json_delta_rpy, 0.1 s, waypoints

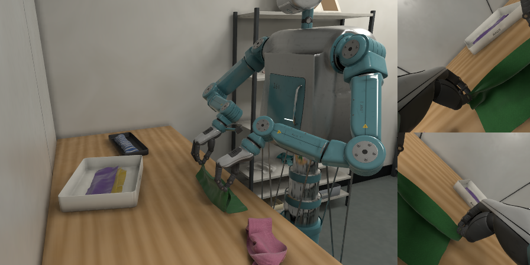R 403 -120 85, 10 -1 -99, 99 -10 10, 0, tips 16 44 122, 20 57 125, 4 54 123. L 423 113 85, 11 -1 -99, -99 10 -11, 0, tips 18 -42 123, 23 -57 125, 4 -51 123. Base. Camera 839 903 532, -37 -89 -29, -92 39 -2

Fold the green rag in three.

{"right": {"position": {"x": -15.8, "y": 1.5, "z": -3.8}, "rotation": {"roll": 0.1, "pitch": 1.8, "yaw": 0.1}, "thumb": {"thumb_x": 2.3, "thumb_y": 18.9, "thumb_z": -9.0}, "index": {"index_x": 0.4, "index_y": -14.7, "index_z": -6.2}, "middle": {"middle_x": 0.4, "middle_y": -4.8, "middle_z": -2.0}}, "left": {"position": {"x": -14.7, "y": 1.2, "z": -4.1}, "rotation": {"roll": 0.0, "pitch": 1.8, "yaw": 0.3}, "thumb": {"thumb_x": -0.2, "thumb_y": -20.1, "thumb_z": -9.2}, "index": {"index_x": -2.8, "index_y": 16.5, "index_z": -7.3}, "middle": {"middle_x": 0.9, "middle_y": 3.0, "middle_z": -1.8}}, "base": {"forward": 0.0, "left": -0.1, "turn_left": 0.0}}
